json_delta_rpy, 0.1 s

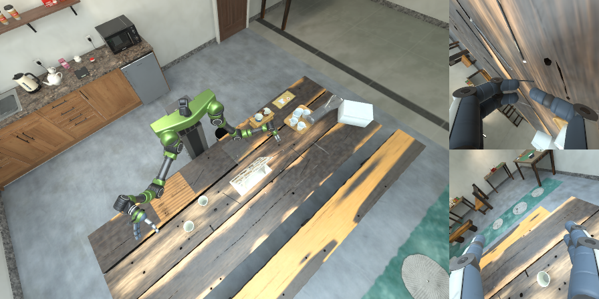R 578 -657 675, 84 -20 -51, -42 -83 -37, 126, tips 0 -75 146, 12 74 147, -12 74 147. L 469 703 103, 70 10 -71, -63 54 -55, 14, tips 0 16 129, 12 -15 131, -12 -15 131. Base. Camera 958 -282 1850, -39 24 -89, 62 78 -6

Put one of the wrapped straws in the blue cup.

{"left": {"position": {"x": 9.5, "y": -3.0, "z": -3.4}, "rotation": {"roll": 2.3, "pitch": 3.8, "yaw": -7.8}}}
